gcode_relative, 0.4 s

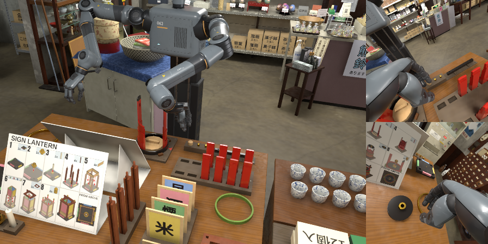R 496 -372 208, 0 0 -100, 94 -34 0, 17, tips 17 30 123, 25 64 125, 6 63 125, -13 40 67. L 539 242 233, -6 25 -97, 100 4 -5, 22, tips 16 -27 124, 25 -66 125, 6 -66 125, -13 -40 66. Base. Camera 1619 616 938, -81 -29 -51, -36 93 4

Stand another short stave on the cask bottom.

T2 G91 G1 X-21.7 Y89.8 Z-29.7 A5.9 B1.3 C2.7 S22.3
